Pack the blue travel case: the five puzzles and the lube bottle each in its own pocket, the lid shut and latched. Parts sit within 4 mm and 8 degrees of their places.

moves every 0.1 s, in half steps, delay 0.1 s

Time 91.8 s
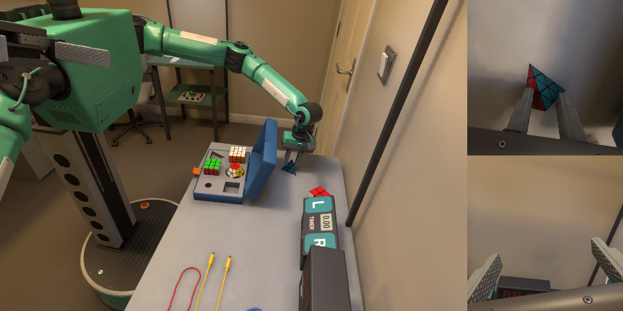C538 R457522317595508471476464410110e382598294 L552661439486599502401486509028e503581508

L498500502500500500500
hold
hold
L498500502
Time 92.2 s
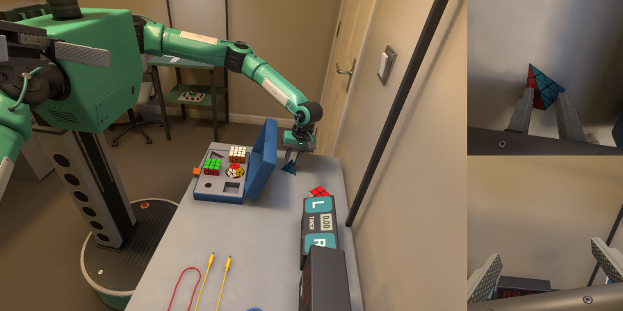C538 R457522317595508471476464410110e382598294 L552660440486599502401486509027e503581508

L498498502500500500497
hold
hold
hold
hold
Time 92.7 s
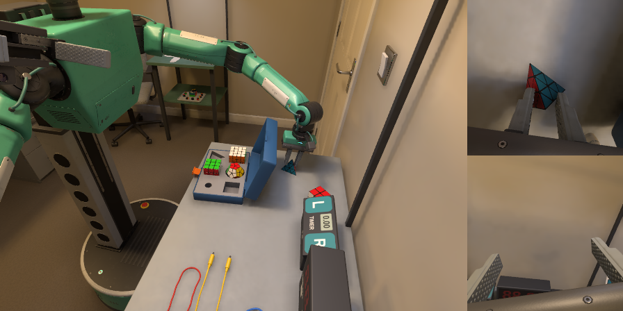C538 R457522317595508471476464410110e382598294 L552660440486599502401486509026e503580508

hold
L498498502500500500497
L498496502
hold
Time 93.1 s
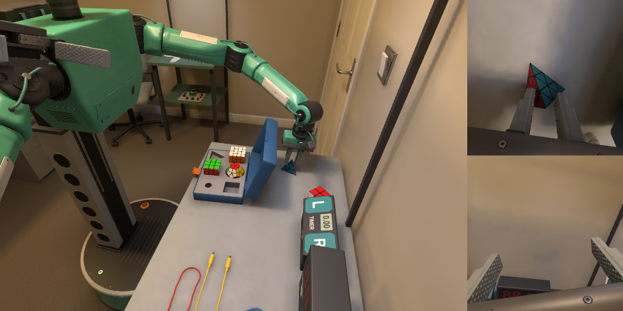C538 R457522317595508471476464410110e382598294 L552660439486599502401486509024e503580508

hold
L498500502500500500497
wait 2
L498498502
L498496502
L498496502
